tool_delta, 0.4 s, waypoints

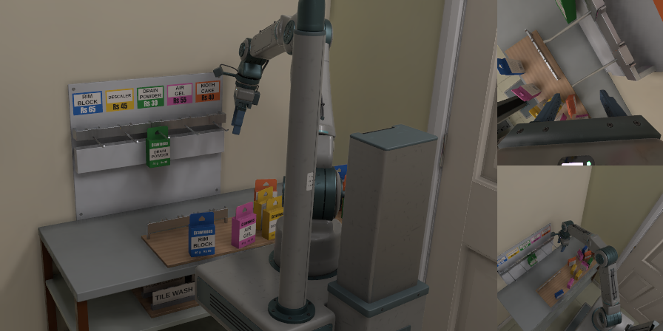R -18 546 1819, -21 98 -1, -6 0 100, 75. Base. Camera 818, 1 34 94, 100 -3 0

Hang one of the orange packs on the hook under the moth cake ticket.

R444473543520503413500 B500500500
